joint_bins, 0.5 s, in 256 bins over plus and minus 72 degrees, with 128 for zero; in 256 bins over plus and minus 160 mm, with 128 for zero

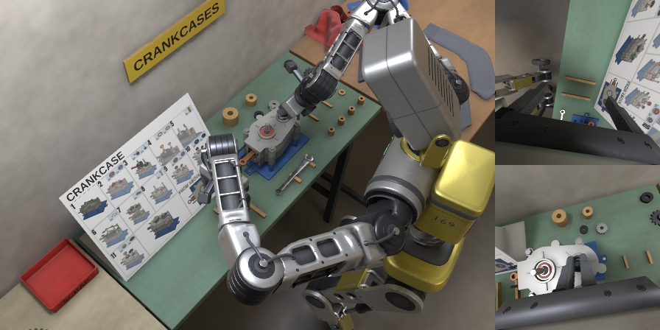R joints 108 33 -105 125 68 -84 105, 431 -109 147, 52 -10 -85, -19 -98 0, 12. L joints 122 56 -112 110 108 -89 130, 407 247 193, 0 0 -100, 98 -19 0, 110. Torso joints 378. Base. Camera 40 769 1282, 28 -48 -83, -87 -50 0

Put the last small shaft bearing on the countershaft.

123 128 125 127 122 130 129 27 128 128 128 127 128 128 128 255 128 128 128 128
